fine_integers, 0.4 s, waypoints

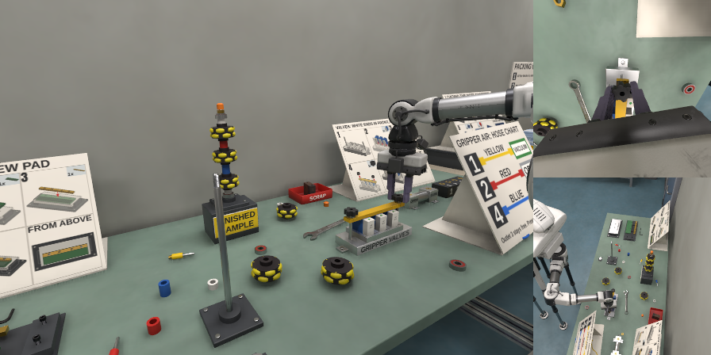R 716 -164 953, 1 -1 -100, -86 -50 0, 30. Base. Camera 82 354 1238, 93 -22 -28, -25 -97 -5
71557,-16383,95337,27206,-15657,115,2960,0,0,0

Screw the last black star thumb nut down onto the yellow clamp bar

71358,-16307,95340,27265,-15561,115,4460,-3,-6,1
